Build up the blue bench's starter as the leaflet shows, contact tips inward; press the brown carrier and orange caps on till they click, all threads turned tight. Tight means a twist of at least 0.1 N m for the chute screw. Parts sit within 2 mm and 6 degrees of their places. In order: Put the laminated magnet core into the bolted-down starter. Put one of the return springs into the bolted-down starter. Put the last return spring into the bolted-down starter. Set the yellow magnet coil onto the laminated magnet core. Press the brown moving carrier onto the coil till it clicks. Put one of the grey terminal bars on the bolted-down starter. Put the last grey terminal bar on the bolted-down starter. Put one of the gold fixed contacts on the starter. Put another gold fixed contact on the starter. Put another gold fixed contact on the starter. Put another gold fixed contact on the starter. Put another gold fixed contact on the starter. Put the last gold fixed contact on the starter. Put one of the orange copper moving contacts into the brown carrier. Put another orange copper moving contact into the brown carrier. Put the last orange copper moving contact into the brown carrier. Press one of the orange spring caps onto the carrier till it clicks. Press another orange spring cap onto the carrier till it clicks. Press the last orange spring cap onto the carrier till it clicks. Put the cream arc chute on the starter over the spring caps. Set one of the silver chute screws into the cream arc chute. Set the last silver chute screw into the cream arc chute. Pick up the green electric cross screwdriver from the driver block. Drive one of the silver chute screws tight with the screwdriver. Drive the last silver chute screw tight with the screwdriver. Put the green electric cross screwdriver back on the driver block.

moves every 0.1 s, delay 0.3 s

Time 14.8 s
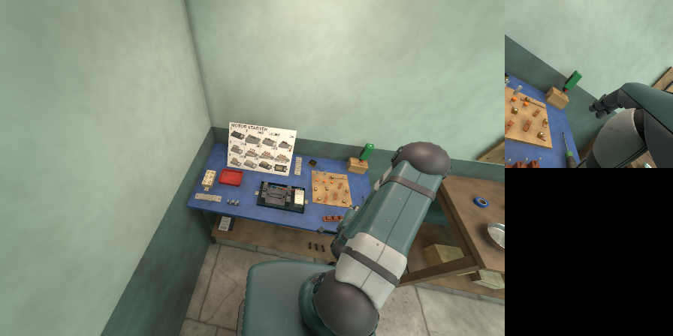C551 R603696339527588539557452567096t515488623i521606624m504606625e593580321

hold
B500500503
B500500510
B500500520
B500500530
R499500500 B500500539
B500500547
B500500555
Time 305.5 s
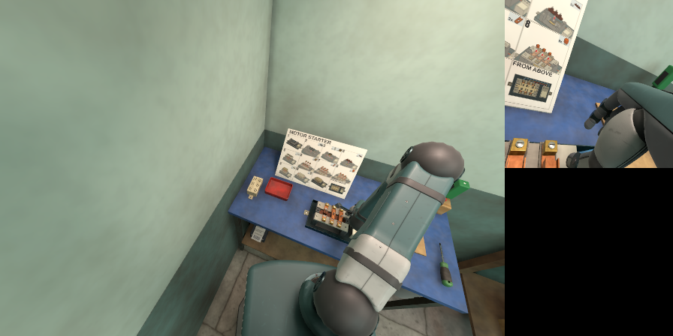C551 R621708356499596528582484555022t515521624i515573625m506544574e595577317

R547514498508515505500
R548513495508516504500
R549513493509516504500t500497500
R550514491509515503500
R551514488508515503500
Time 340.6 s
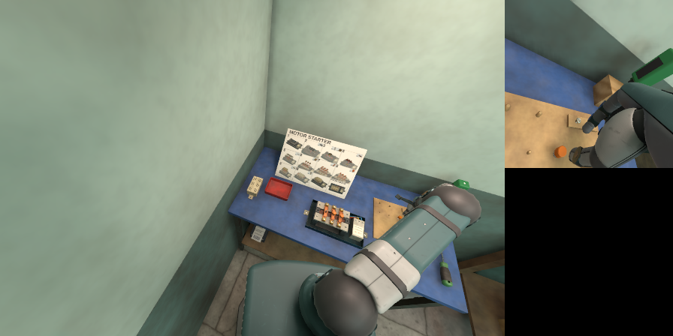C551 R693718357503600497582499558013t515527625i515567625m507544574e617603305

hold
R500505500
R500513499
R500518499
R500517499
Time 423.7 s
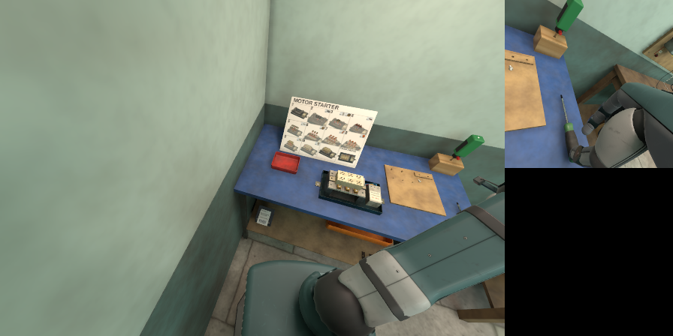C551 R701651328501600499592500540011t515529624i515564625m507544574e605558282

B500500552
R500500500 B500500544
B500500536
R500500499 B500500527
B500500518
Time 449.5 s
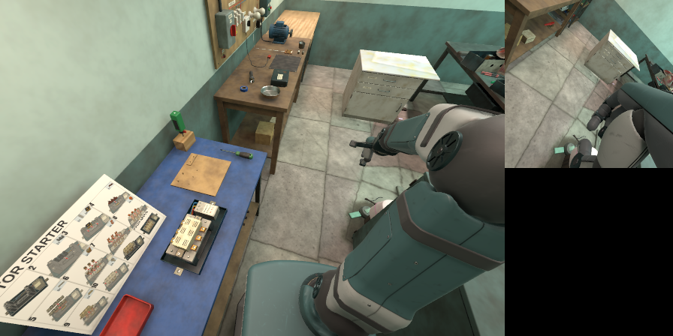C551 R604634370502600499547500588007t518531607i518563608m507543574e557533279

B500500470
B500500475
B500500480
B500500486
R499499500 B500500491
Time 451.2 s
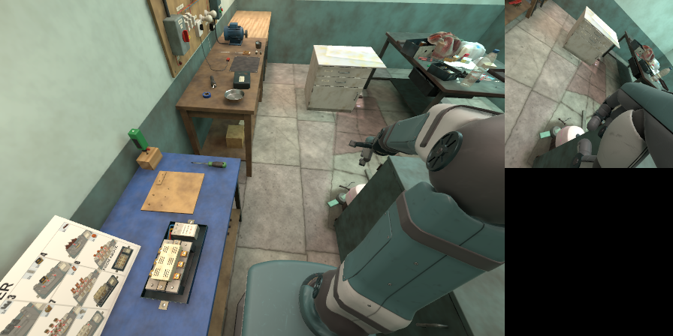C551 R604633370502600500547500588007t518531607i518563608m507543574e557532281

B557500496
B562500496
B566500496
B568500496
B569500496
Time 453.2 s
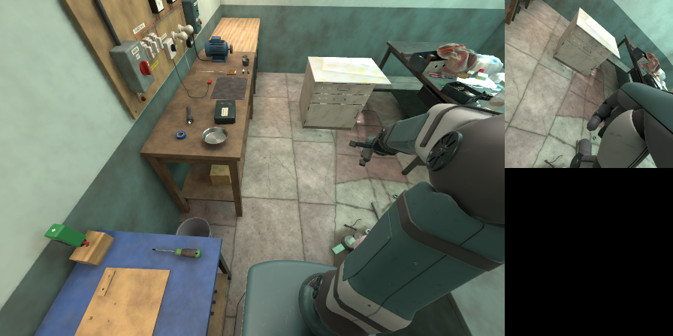C551 R604634370502600499547500588007t518531607i518563608m507543574e556533278

R499500501 B500500535
B500500542
B499500550
B499500557
R499500499 B500500563
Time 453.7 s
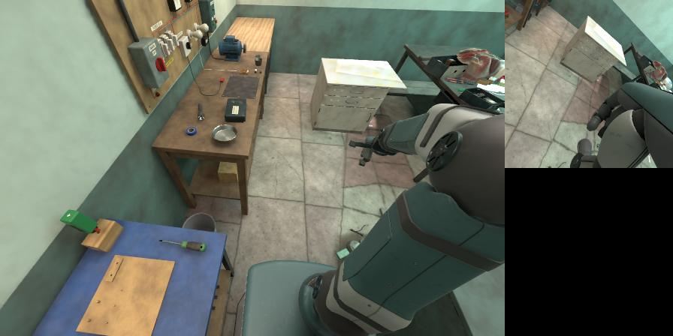C551 R603634370502600499547500588007t518531607i518563608m507543574e556533279

R499500500 B500500568
B500500572
B500500576
B500500578
B500500580
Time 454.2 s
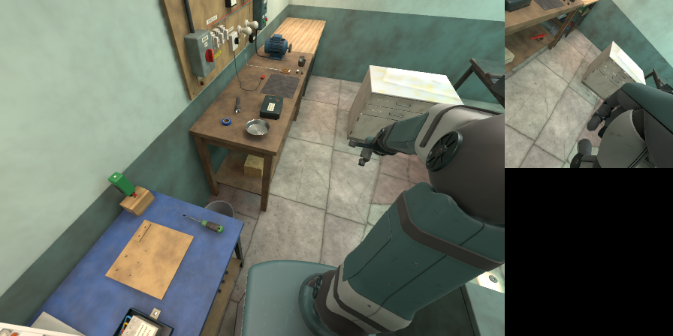C551 R603634370502600499547500589007t518531607i518563608m507543574e556532279

B500500581
B500500582
B500500580
B500500578
B500500575
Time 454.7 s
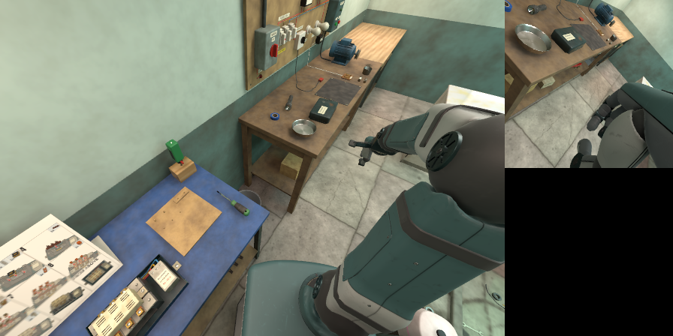C551 R603634370502600499547500589007t518531607i518563608m507543574e555533279

B500500572
B500500568
B500500562
B500500555
B500500549
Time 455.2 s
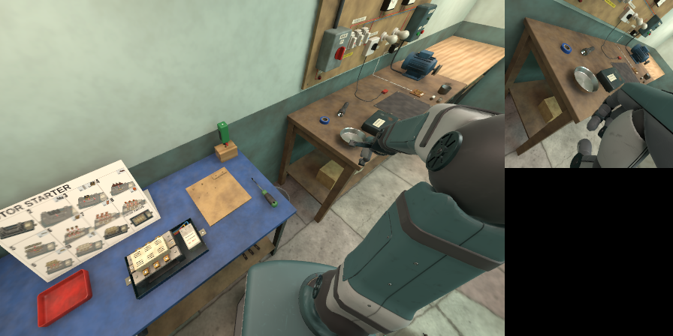C551 R603634370502600499547500589007t518531607i518563608m507543574e556532279

R500500500 B500500542
B500500533
B499500525
R501500500 B499500517
B500500508
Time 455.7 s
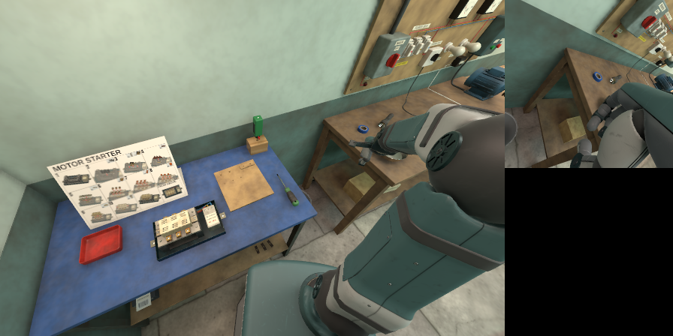C551 R603634370502600499547500589007t518531607i518563608m507543574e557532279

hold
hold
hold
hold
Rt500499502i500502503m499500502
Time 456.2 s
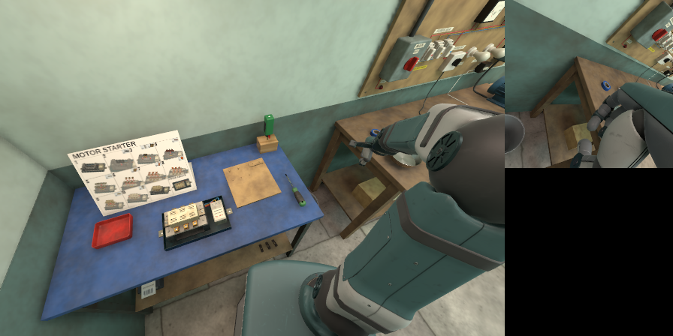C551 R603634370502600499547500588007t518531607i518563608m507543574e556533279

Rt501490511i498513513m499500514
Rt500477517i502528517m498515536
Rt499465514i502536511m498547547
Rt498470506i505526503m501560534
Rt498480500i505512500m502543514
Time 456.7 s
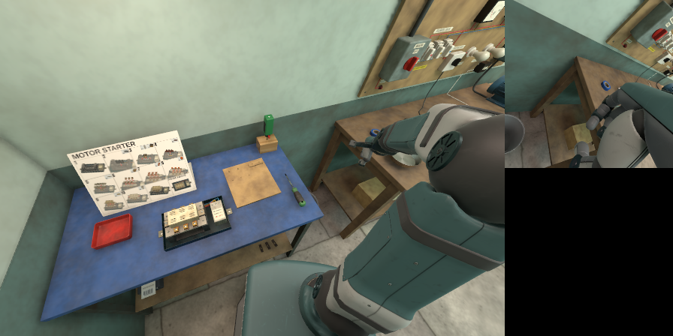C551 R603634370502600499547500588017t518526614i516571618m506542583e556533279

Rt498490498i504506499m502523501
Rt499495499
Rm500505500
Ri501500500
R499500501t500505501i501498501m500498500
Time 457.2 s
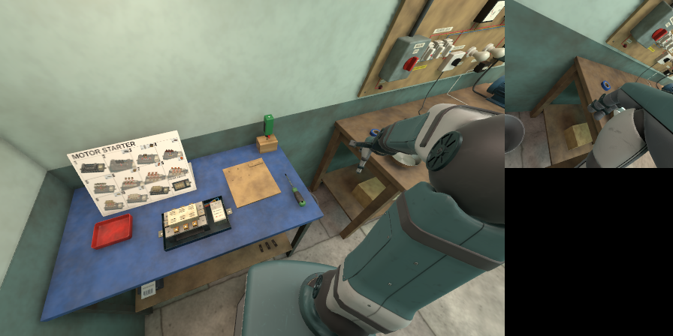C551 R603634370502600499547500588096t515489623i523605624m506603625e557533279

R493500515500497500500t500512501i500488501m500488500
R485501535500493500500t500514501i500488501
R479502547500491500500t500513500i500489500m500488500
R474502549500491500500t500511500i500490500m500488500
R471501547501491500500t500506500i500496500m500494500
R469501546501492500500t500504500i500496500m500495500
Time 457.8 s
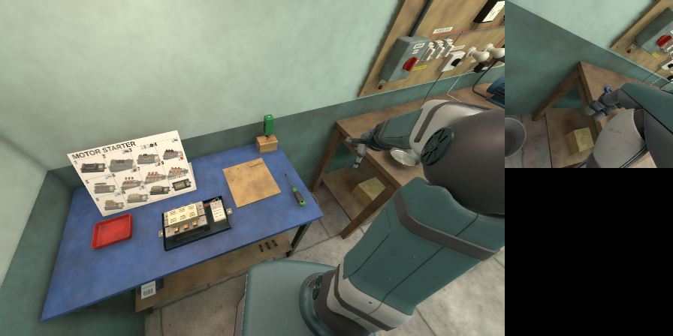C551 R600634378502600499542500591083t515498624i524595626m506597625e558534284

R467502545501492501500i500501500m500499500
R464502544500492500500t500508500i500497500m500496500
R462501542501492500500t500501500i500501500m500499500
R461501540501492500500t500507500i500496500m500496499
R460501538501492500500t500497500i500498500m501500500
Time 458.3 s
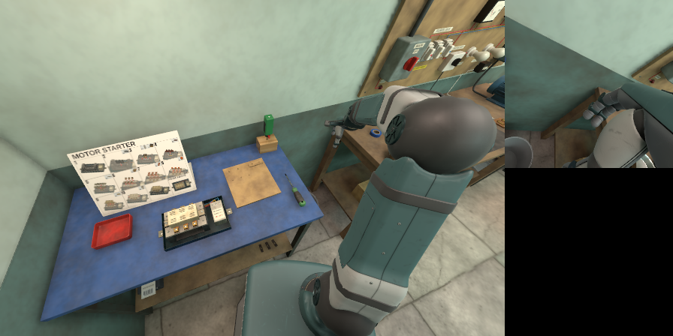C551 R586635403502600499527500596063t515509624i524587626m506586626e558541300

R458501538501492500500
R456501536501492500500m500501500
R456502533500493500500
R455501531500493501500
R454501530501493500500t500499500
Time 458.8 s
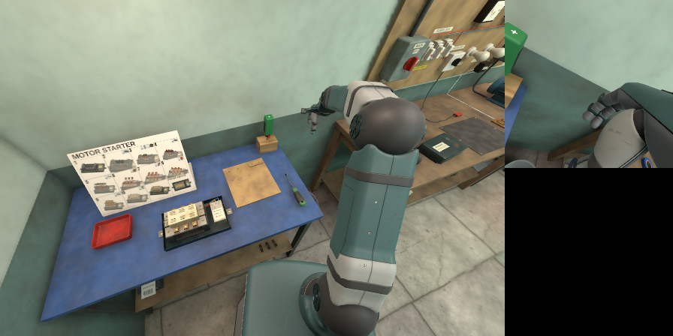C551 R565635425502600500511500599058t515512624i524585626m507584625e553550314

R452501528501493500500
R451501527501493500500
R451501525501493500500
R451502523501493500500
R465501515501495500500
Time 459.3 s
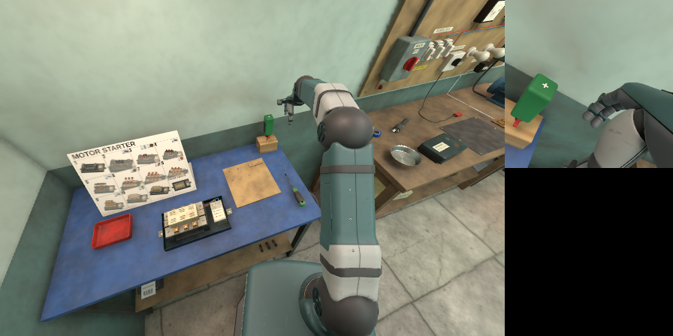C551 R541636442502600499497501600060t515510624i524585626m506584625e545563327

R485500506
R497499501
hold
hold
hold
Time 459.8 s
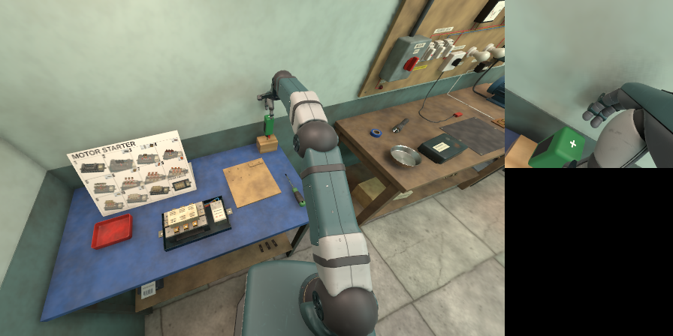C551 R521637451502600500487500599060t515509624i524585626m506584625e538577335

R499502500501494496500
R498508500501488491500
R498519500501489492500
R499529500501493495500
R500535500
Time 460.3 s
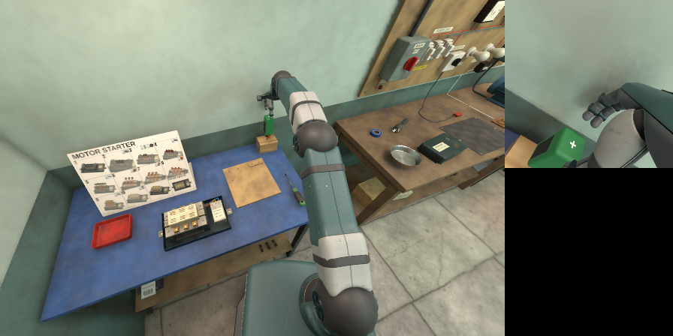C551 R521637452504600501484500599060t515509624i524585626m506584625e537577336

R500533500501499499500
R500521500
R500507499500500500500
hold
hold
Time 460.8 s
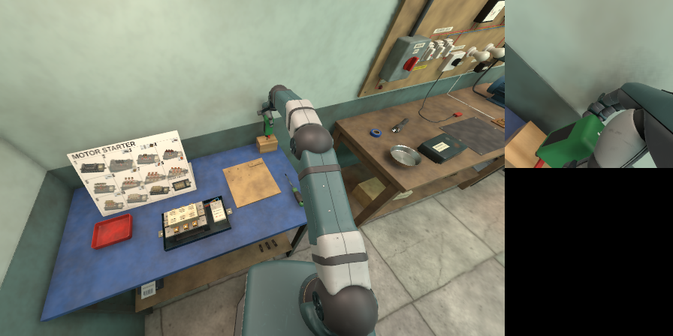C551 R521652452512599504472500596060t515509624i524585626m506584625e536581337

Rt500505500i500496500m500495500
hold
Rt500505500i500496500m500495500
Rt500504500i500495500m500495500
Rt500504500i500495500m500495500
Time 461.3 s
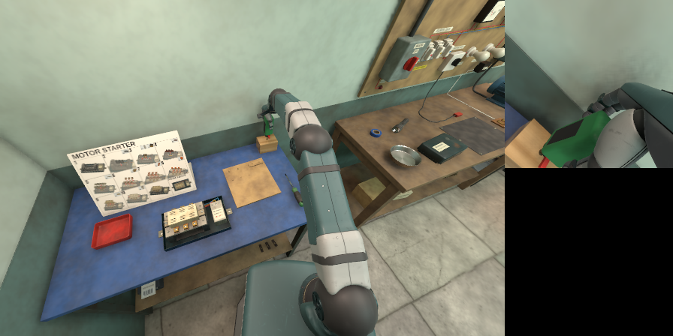C551 R521654452512599504472500596056t515511624i524583626m506582625e536582337

Rt500504500i500495500m500495500
Rt500504500i500494500m500495500
Rt500504500i500494500m500495500
R500500500t500504500i500494500m500501500
Rt500507499i500496499m500497499
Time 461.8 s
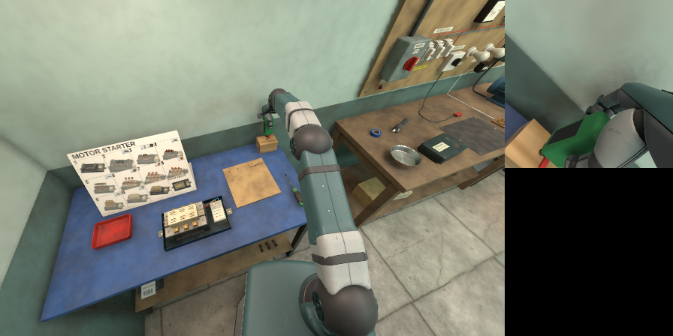C551 R521653452512599504472500596043t515518624i524575626m506574625e536582337

Rt501522495i499490497m500490497
Rt503535488i498483495m499483494
Rt504538486i498481494m499483493
Rt504538486i498480494m499481493
Ri498479494
hold
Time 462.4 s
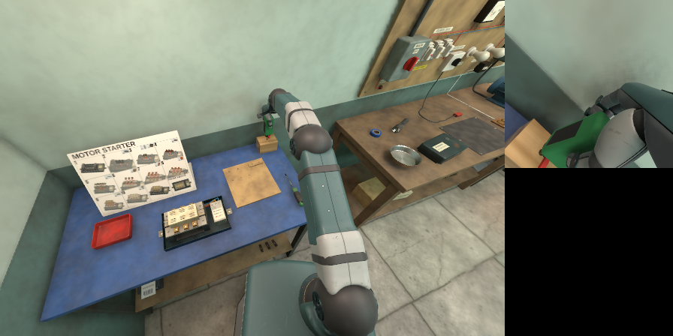C551 R521654452512599504472500596036t515521624i524572625m506572625e536582337

hold
R500481500
R500463500
R500454500
R500457500
R500473500
R500490499
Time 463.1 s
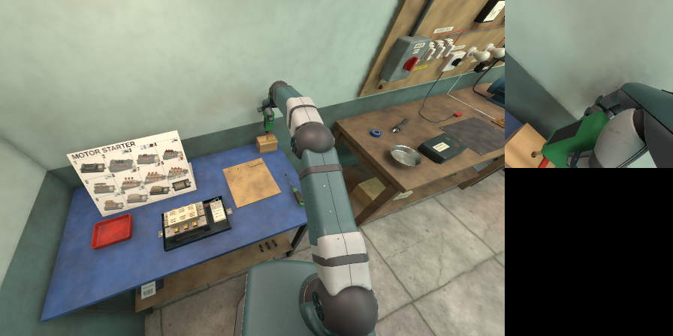C551 R521644452512599504472500596036t515521624i524571625m506572625e536579336

hold
hold
R502484489
R503470476500501501500
R505468463500503502500
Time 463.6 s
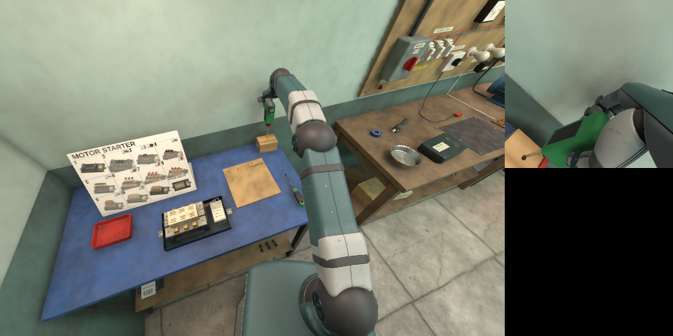C551 R521634452512599504472500596036t515521624i524571625m506572625e536577335

R506478456499503502500
R507484453499503502500
R507484452499503502500
R507483452499503502500
R507483453498503502500
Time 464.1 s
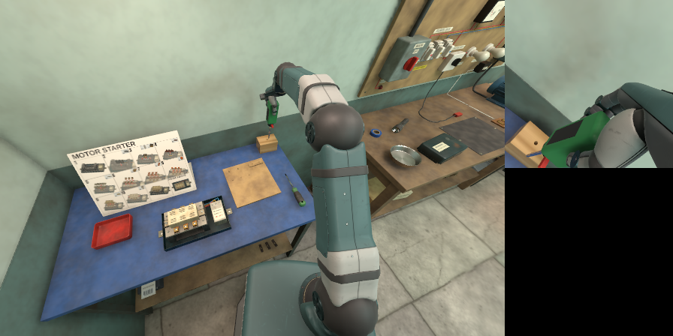C551 R523623435510599503475499597036t515521624i524571625m506572625e538557322

R507483453498504502500
R507483453498504502500
R507483452498503502500
R507483453499503502500
R507483453499504502500
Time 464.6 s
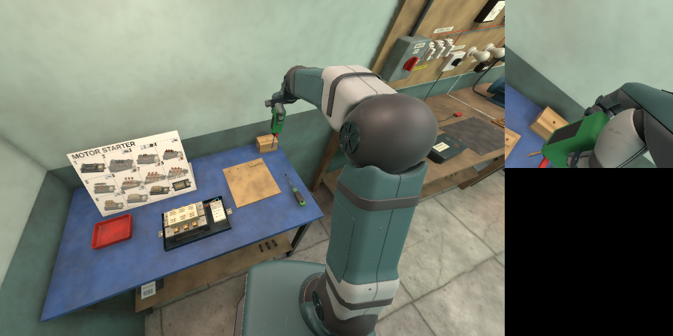C551 R526615411506600502480499598036t515521624i524571625m506572625e541539298

R507484456498503502500
R504490473499502501500
hold
hold
hold
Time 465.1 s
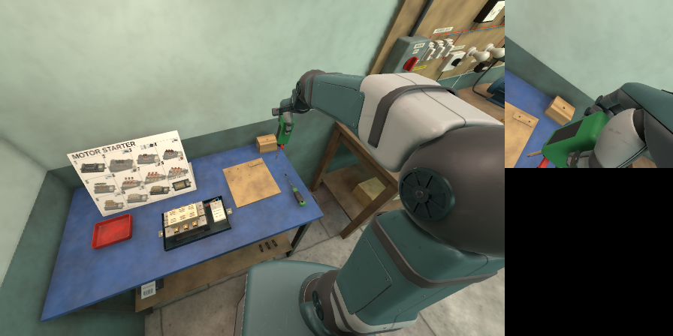C551 R529606384502600501487499599036t515521624i524571625m506572625e544531273

R502498499499500500500
B500500496
B500500488
B500500478
B500500470
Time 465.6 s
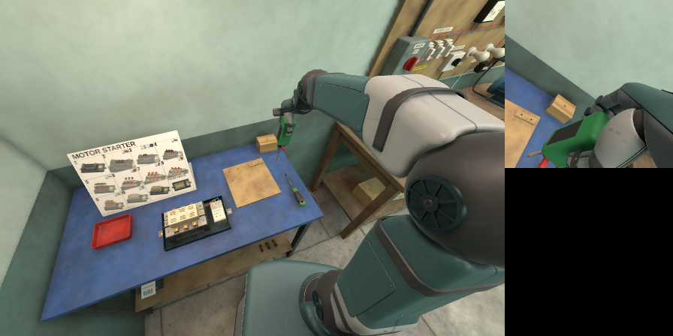C551 R530606384502600500487500599036t515521624i524571625m506572625e544530270

R501499500 B500500462
B500500454
B500500446
B500500440
Rt505538485i497479494 B500500434
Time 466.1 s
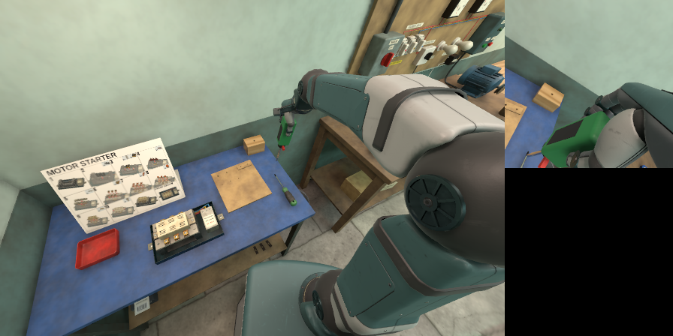C551 R530606384502600500487500599036t515521624i524571625m506572625e544530271

R501499500 B500500430
B500500425
B500500422
B500500420
B500500419
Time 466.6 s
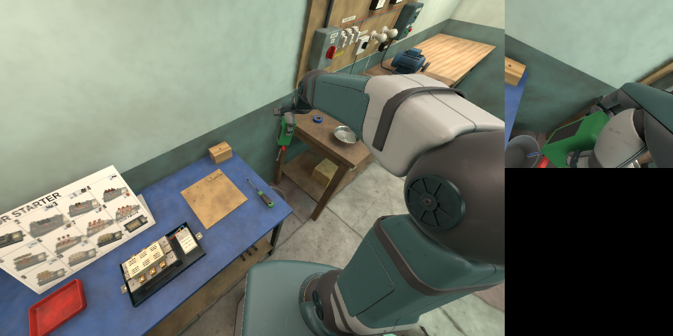C551 R530606384502600500487500599036t516521624i524572625m506572625e544530271

B500500419
B500500419
B500500422
B500500424
B500500428
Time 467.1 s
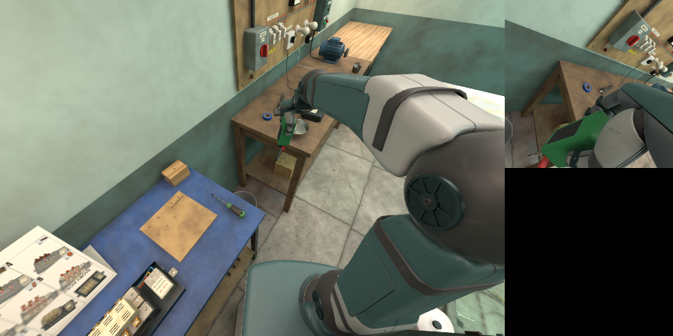C551 R530606384502600500487500599036t517521624i523572625m506572625e544530271

B500500432
Rt503537486 B500500438
B500500444
B500500451
B500500459
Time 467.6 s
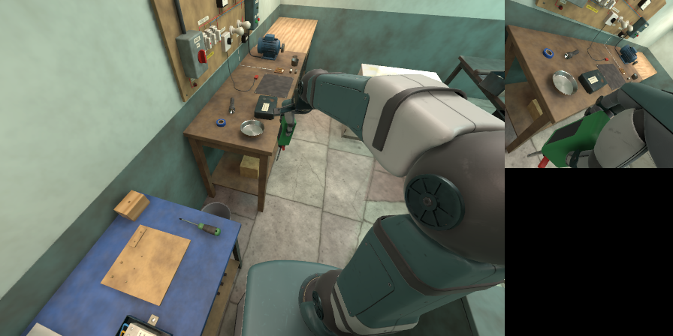C551 R530606384502600500487500599036t517521624i523572626m506572625e544530271

R500499499 B500500467
B500500475
R499498500 B500500484
R499498500 B500500493
Rt502538486 B495500499
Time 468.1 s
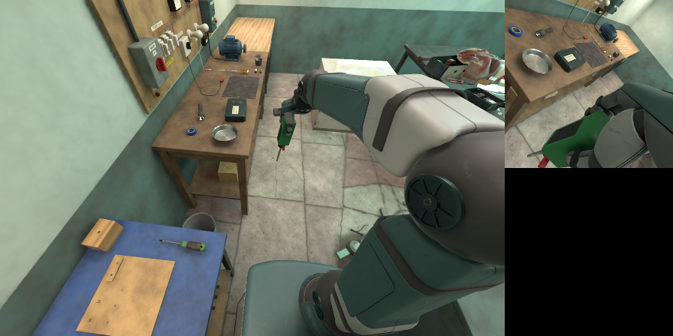C551 R530606384502600500487500599036t517521624i523572625m506572625e544530270

B483500500
B469500500
R500497496501500500500 B458500501
B449500501
B442500500
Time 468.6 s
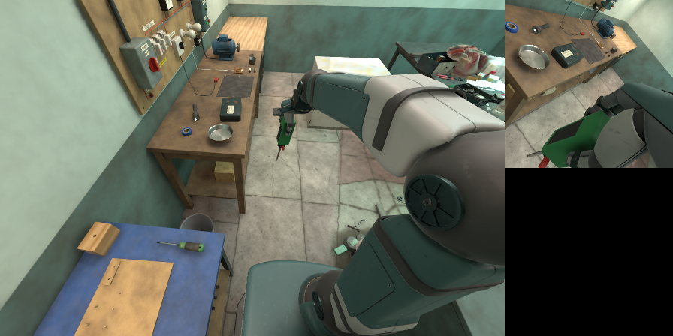C551 R530606383502600500487501599036t516521624i523572625m506572625e544530271

B439500500
B440500500
B445500500
B453500500
B464500500
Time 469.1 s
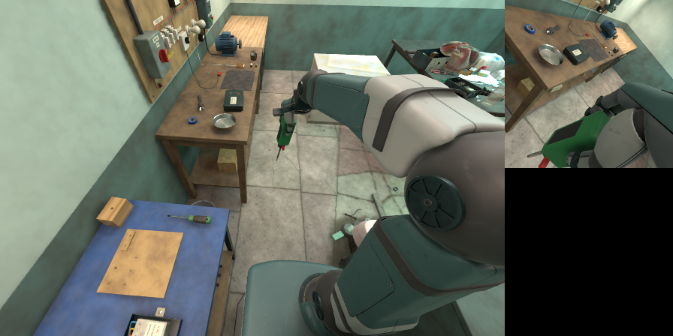C551 R530606384502600500487500599036t516521624i523572625m506572625e544530271

B476500500
B489500500
B498500504
B501500511
B500500521
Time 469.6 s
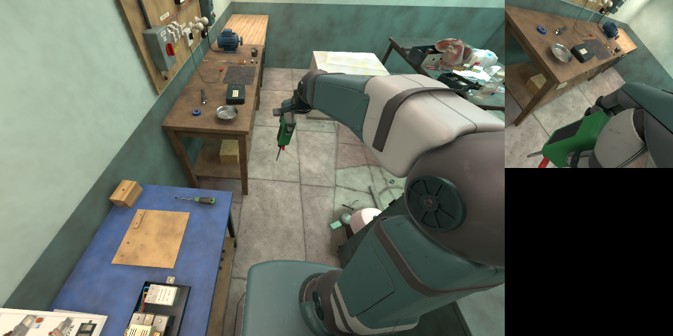C551 R530606384502600501487500599036t516521624i523572625m506572625e545530272

R499498498 B500500530
B500500538
B500500545
B500500552
R499499499 B500500559
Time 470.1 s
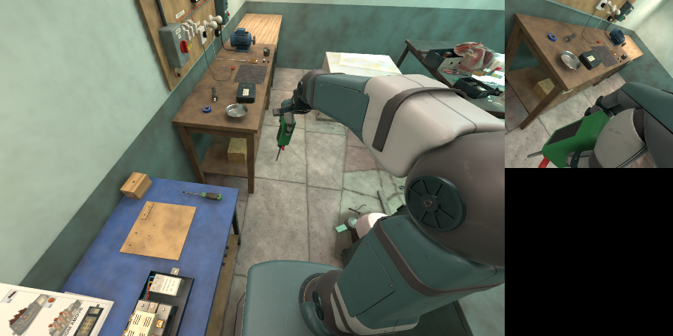C551 R529606384502600500487500599036t515521624i523572625m506572625e545530271

B500500565
B500500570
B500500574
B500500577
B500500579
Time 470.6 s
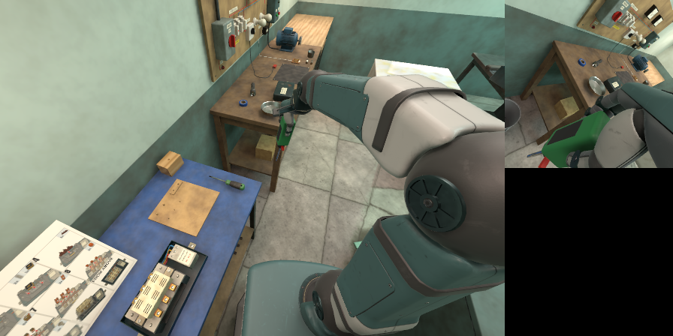C551 R529606384502600500487500599036t515521624i523572625m506572625e545530270

R499498500 B500500581
B500500582
B500500581
R500499499 B500500579
R500499499500500500500 B500500577
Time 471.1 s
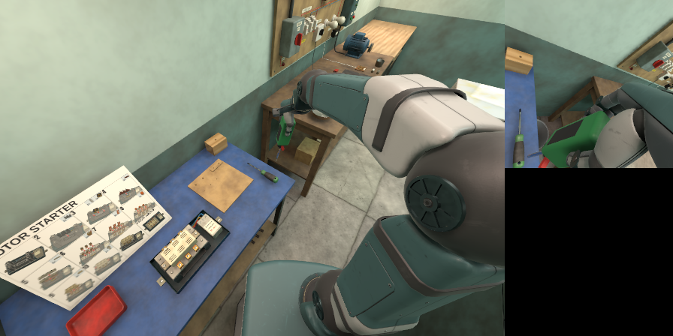C551 R529606384502600500487500599036t515521624i523572625m506572625e545530270

B500500573
R500499500 B500500568
B500500563
B500500558
B500500551
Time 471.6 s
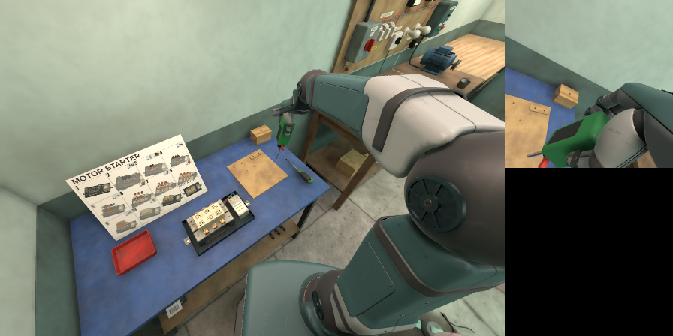C551 R529606384502600500487500599036t515521624i523572625m506572625e544530270

B500500544
R501499500 B500500535
B500500527
B500500518
B500500510
